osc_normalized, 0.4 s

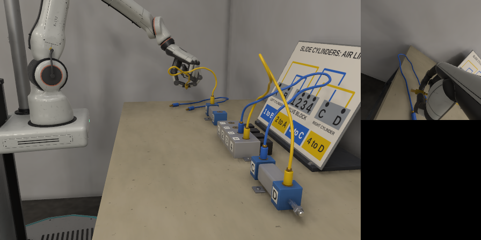R 612 111 77, -3 -9 -100, 93 -37 1, 0, tips 24 51 154, 28 80 157, 9 64 89, -15 61 79, -31 60 72. Base. Camera 244 -1207 332, 24 93 -28, 97 -25 0

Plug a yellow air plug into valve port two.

[-0.212, -0.155, 0.124, -0.225, 0.069, 0.189, 1.00, 0.000, 0.000, 0.000, 0.000, 0.000, 0.000, 0.000, 0.000, 0.000, 0.000, 0.000, 0.000, 0.000, 0.000, 0.000, 0.000, 0.000, 0.000]
